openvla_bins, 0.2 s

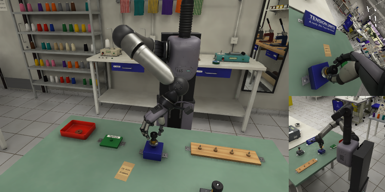R 35 144 657, 0 91 41, -95 13 -28, 34, tips 13 16 105, 20 63 105, 6 63 105, -8 34 55. Base. Camera 501, 0 -91 -42

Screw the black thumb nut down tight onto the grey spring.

128 128 128 129 67 100 109 128 128 128 128 128 128 128 128 128 128 128 128 128 128 128
